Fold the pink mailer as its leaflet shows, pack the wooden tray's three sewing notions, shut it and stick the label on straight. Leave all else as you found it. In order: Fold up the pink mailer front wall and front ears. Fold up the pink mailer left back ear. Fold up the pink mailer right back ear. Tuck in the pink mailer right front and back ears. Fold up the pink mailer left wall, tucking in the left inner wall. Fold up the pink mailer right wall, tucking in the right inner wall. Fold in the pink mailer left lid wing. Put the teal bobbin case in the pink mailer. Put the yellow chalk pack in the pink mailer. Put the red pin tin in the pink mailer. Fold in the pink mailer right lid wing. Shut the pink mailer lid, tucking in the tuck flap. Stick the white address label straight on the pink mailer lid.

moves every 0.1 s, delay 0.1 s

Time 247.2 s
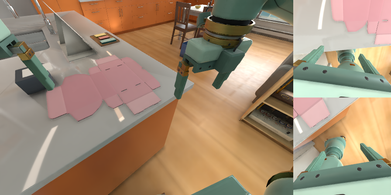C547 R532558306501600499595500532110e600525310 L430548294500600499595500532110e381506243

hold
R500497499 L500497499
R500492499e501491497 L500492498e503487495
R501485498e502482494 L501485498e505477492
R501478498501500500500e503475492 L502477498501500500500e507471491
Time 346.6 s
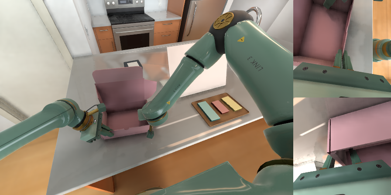C547 R500628337491585553401500483040e549527328 L461624307550586508518499402002e382578252

R506452494490500498500e535471490
R527467497490500498500e555490491 L500500500
R551484501491499499504e580513489
R564498504491499499500e589530482
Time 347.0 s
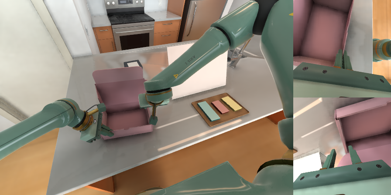C547 R505610336494591540401501483040e566516324 L461624307550586508518499402003e382578252

R567504506491498498507e583538473
R566509507490497497500e576542465
R565510508490497497507e563536461
R566512508490497497500e549529459
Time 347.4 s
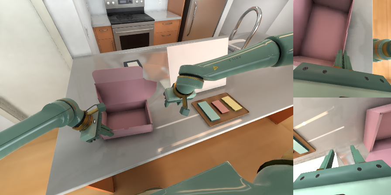C547 R532611338494596527402500480052e601531313 L460624307550586508518499402003e381578252

R566512508490497497507e538521461
R566511508490496497500e529518464
R565511508490496496507
R565511508490497496500
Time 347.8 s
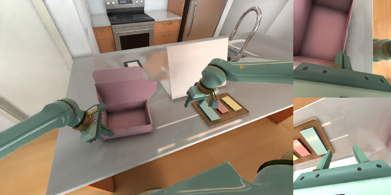C547 R559616342497599512403500474066e619541297 L460624307550586508518499402003e381578252

R560510508491497497500
R539507505494498498500
hold
hold
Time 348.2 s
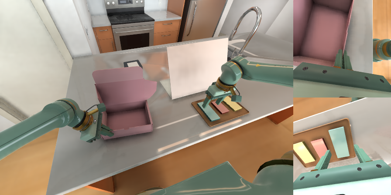C547 R582620345499600499405499470073e623544289 L460624307550586508518499402003e381578252

R499499500
hold
hold
L500499499
L499499498
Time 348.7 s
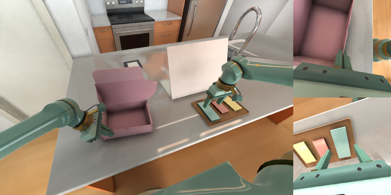C547 R582620345500600499405500470073e623544289 L460624307550586508518499402003e381578252

hold
hold
hold
R501511500500500500496
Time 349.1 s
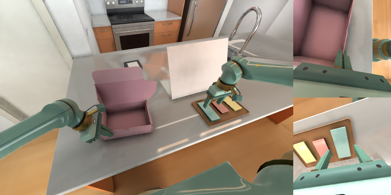C547 R582620345501600499405500470073e623544290 L460624307550586508518499402003e381578252

R502523501500500500494
R502525501
R501520500
R500515500
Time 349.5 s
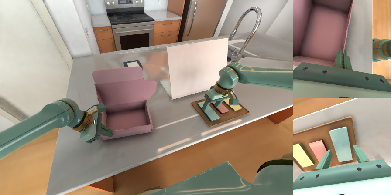C547 R583628345501600499405500470067e622545292 L460624307550586508518499402003e381578252

R500512500
hold
R500502499
hold
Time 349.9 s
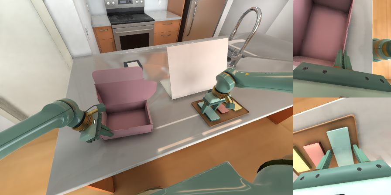C547 R583633346501600499405500470067e621546293 L460624307550586508518499402003e381578252

R500499499500500500460
R500499500500500500460
R500499500500500500460
R500500500500500500490
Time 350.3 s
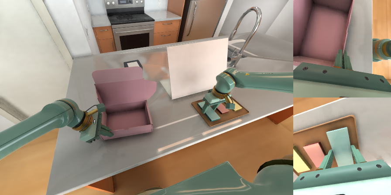C547 R583633345500600499405500470054e621546293 L460624307550586508518499402003e381578252

R500499500500500500490
R500499500500500500490
hold
R500500499
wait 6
R500499499
hold
R500499500
R500499500
R499497500
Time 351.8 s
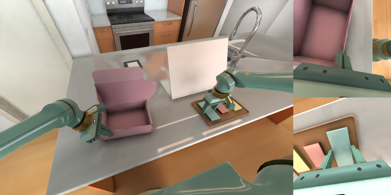C547 R583633345500600499404500470054e621546293 L460624307550586508518499402003e381578252

R497485499500504500500
R494472498500511500500
R485470497500524500500
R477474496500537500500
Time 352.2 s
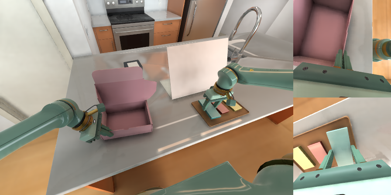C547 R581625345500600499402500482054e622545292 L460624307550586508518499402003e381578252

R473477496500543500500
R472478495500542500500
R463483493500536500500
R453488492500530500500e481492526
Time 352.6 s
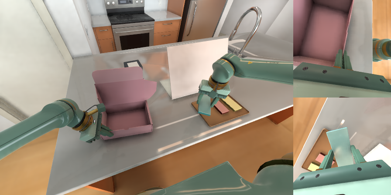C547 R569616343501600500409501540054e621543294 L460624307550586508518499402003e381578252

R443492491500524500500e475490532
R437494490500521501500e467492536
R436496489500519501500e462496536
R435496489500518501500e456498536
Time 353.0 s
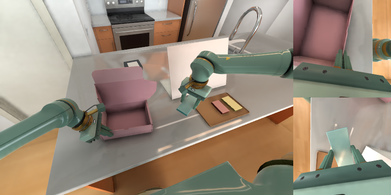C547 R545612339501600500428501569054e610540307 L460623307550586508518499402003e381578252

R435497488500518501500e451500534
R434497489500518501500
R435496489500518501500
R435497489500519501500
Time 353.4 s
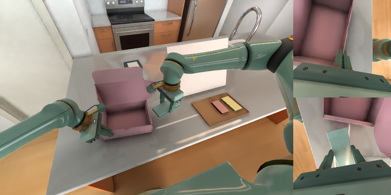C547 R518611334501600500448501586054e590540321 L460624307550586508518499402003e381578252

R435498488500522501500
R436500488500522501500
R440505489500516501500
R447512490500509501500
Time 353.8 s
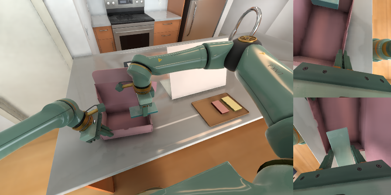C547 R491611329501600499476501597054e565543329 L460624307550586508518499402003e381578252

R463524493
R479534496e478520498
R493541499e490524497
R499541500e496524497
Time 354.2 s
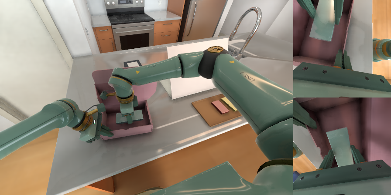C547 R477622327501600499481501598054e548550329 L460623307550586508518499402003e381578252

R501530500
R501517500
R501507501
R501502500500500500514
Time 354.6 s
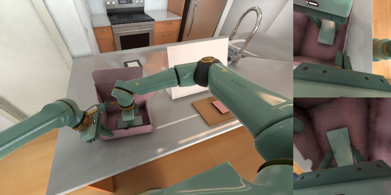C547 R477633326501600499481501598054e546557328 L460624307550586508518499402003e381578252

hold
hold
hold
hold
hold
